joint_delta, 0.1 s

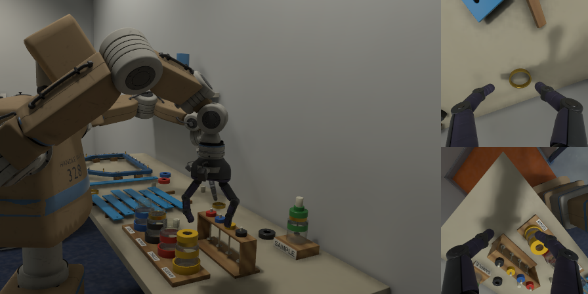R joints 133 10 -129 91 -60 41 10, 426 -170 192, 0 -1 -100, -92 38 0, 72, tips 0 -44 146, 0 44 146. L joints 108 48 -124 71 -58 11 22, 515 466 58, 26 -1 -97, 6 100 1, 71, tips 0 44 146, 0 -44 146. Torso joints 485. Base. Camera 324 -1067 527, 13 97 -18, 99 -13 4

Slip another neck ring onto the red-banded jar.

R500501500501500500500500t500500500i500500500 L462500506457539497508499i500500500 B500500500
